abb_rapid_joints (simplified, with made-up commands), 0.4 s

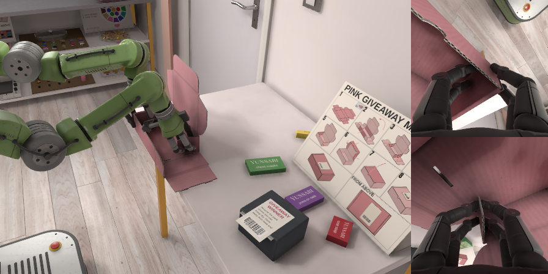R joints -12 7 26 76 141 102 95, 613 -120 763, 41 -5 -91, 41 90 14, 0, tips 18 -6 143, 18 6 145, -18 7 146, -18 -5 145. L joints -19 -3 68 34 38 -120 13, 528 54 773, 5 4 -100, -69 72 -1, 22, tips 19 26 145, 18 -12 142, -18 -24 144, -18 25 145. Torso joints 632. Base. Camera 254 -938 1434, 37 73 -58, 89 -45 2
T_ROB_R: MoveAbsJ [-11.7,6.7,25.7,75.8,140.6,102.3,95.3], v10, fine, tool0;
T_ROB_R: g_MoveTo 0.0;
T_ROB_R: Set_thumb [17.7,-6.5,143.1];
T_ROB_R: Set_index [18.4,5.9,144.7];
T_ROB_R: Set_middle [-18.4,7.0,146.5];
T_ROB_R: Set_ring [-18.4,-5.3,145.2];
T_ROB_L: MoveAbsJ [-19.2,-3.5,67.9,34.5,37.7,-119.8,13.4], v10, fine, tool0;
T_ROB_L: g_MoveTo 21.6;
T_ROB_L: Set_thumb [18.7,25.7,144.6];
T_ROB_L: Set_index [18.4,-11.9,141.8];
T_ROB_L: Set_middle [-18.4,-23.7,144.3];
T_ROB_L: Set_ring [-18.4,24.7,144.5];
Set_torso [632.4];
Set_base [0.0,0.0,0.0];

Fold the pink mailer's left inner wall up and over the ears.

T_ROB_R: MoveAbsJ [-11.8,7.1,24.4,74.8,141.4,100.6,96.5], v30, fine, tool0;
T_ROB_R: Set_thumb [18.5,12.8,132.7];
T_ROB_R: Set_index [18.4,-26.4,123.2];
T_ROB_R: Set_middle [-18.4,-29.7,120.7];
T_ROB_R: Set_ring [-18.4,27.8,122.6];
T_ROB_L: MoveAbsJ [-18.4,-3.8,67.4,34.5,38.3,-118.8,12.7], v20, fine, tool0;
T_ROB_L: g_MoveTo 0.0;
T_ROB_L: Set_thumb [18.8,13.9,141.5];
T_ROB_L: Set_index [18.4,-5.8,139.1];
T_ROB_L: Set_middle [-18.4,-2.7,137.5];
T_ROB_L: Set_ring [-18.4,5.0,138.4];
Set_torso [631.0];
Set_base [-0.1,0.2,0.0];
